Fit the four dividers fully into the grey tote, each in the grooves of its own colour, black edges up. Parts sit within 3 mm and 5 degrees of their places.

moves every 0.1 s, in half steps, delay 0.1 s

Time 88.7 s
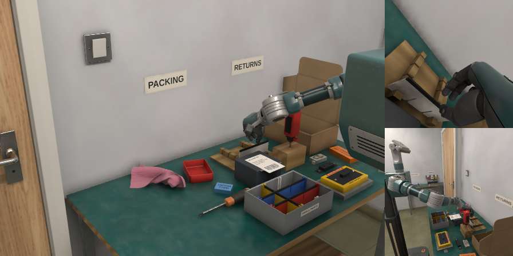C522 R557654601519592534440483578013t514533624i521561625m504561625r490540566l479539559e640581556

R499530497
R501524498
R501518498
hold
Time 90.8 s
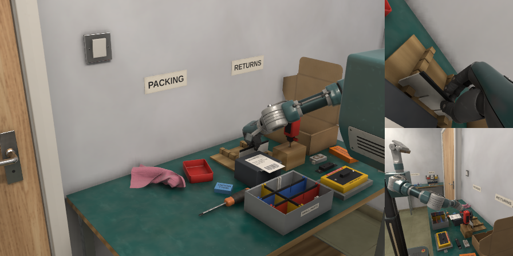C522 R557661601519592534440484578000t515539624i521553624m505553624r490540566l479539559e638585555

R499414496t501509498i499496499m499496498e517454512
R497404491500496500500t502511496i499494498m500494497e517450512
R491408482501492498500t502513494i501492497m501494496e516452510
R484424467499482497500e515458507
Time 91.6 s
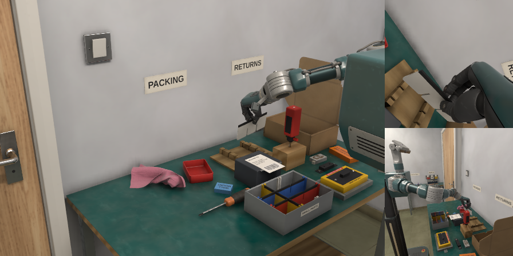C522 R553631592513592537426484565000t515539624i521553625m504552623r490540566l479539559e645569558

R479458432499464496500t500509497i498496498
R484462429499462496500t501511497i498494498m500497499
R489470425499462497500t501513496i499494499m499495497e517476499
R501478422499464497500e526480498
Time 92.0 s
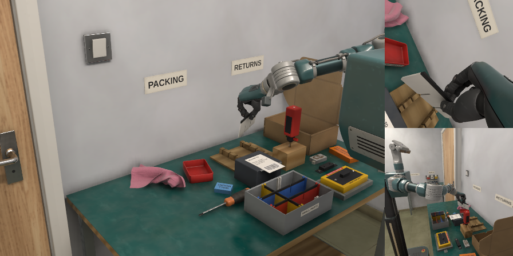C522 R548622579505591540411486543000t514540624i520554624m506554625r490540566l479539559e648564558

R510486421499464497500e528484497
R517494419499464497500e533486496
R523498419499462497500t500502499i502496498m500497499
R527500420499462497500t500503498i502495498m499496498
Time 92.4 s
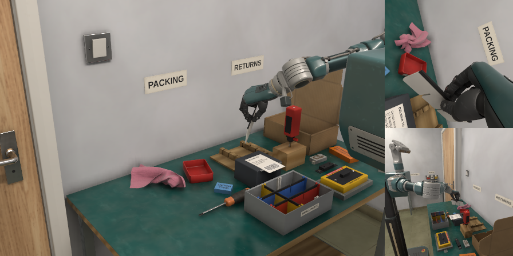C522 R549619563496592540402488518000t514540624i519554625m504554624r490540566l479539559e653560558

R528506423499464496500m499495497
R533510427499464496500t501507496i500494497m500494496
R537516432499462497500t502510496i499493497
R546526439499462497500t502514496m502495498e549496487
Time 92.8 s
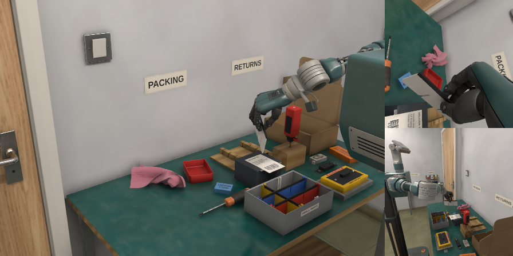C522 R555620547488592538401491491000t514538624i522552624m503552623r490540566l479539559e661559556

R550534445499464497500e549496485
R554538453499464497500e550494483
R556542460499464497500
R558544465499462496500i499499500m498500500
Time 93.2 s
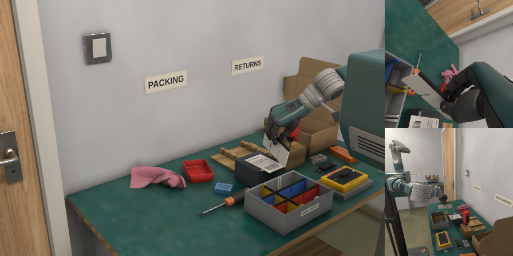C522 R565627536480592533407492465000t515539624i522552624m505552624r490540566l479539559e671559553

R557548469499464496500i498499500
R551548475499468497500i498497500
R543546479499474497500i498494498m500498499e528514486
R526536486501482498500t501509497i500490496m501495498e522526491
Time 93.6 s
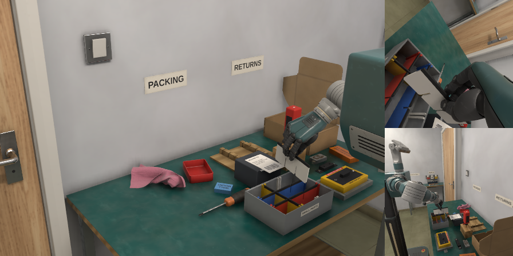C522 R577637530474593527418494443000t515541624i520556626m503554625r490540566l479539559e678556550

R515526488501490498500i501491496m502493496e510518495
R503512492e500504500
hold
hold
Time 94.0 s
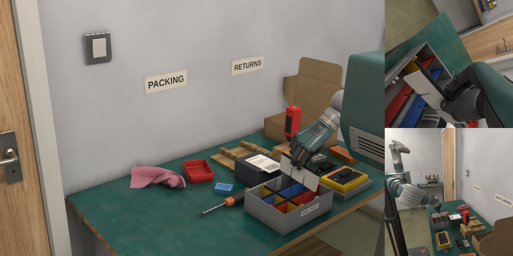C522 R581642528472593525423494436000t515541624i521554625m504553624r490540566l479539559e681560549

hold
R499506497499496496500
R496514499501492492500e479498512
R494520498501492490500e480504510
